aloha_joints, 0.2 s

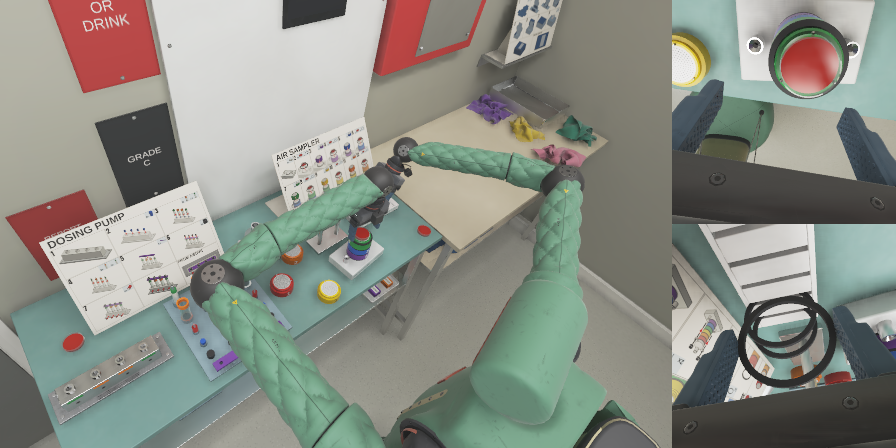R joints 107 67 -116 96 -56 65 109, 774 -440 95, 1 50 -86, -100 1 -1, 75. L joints 91 7 -83 100 91 -96 89, 630 -235 186, 0 0 -100, -7 -100 0, 92. Torso joints 630. Base. Camera 130 460 1152, 44 -49 -75, -64 -76 12
[1.584, 0.119, -1.449, 1.752, 1.591, -1.682, 1.560, 0.83, 1.861, 1.169, -2.031, 1.677, -0.981, 1.143, 1.895, 0.68, 0.630, 0.000, 0.000, 0.000]

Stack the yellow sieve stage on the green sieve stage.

[1.575, 0.208, -1.441, 1.860, 1.604, -1.691, 1.603, 0.83, 1.976, 1.153, -2.077, 1.712, -1.082, 1.253, 1.962, 0.65, 0.630, 0.000, 0.000, 0.000]
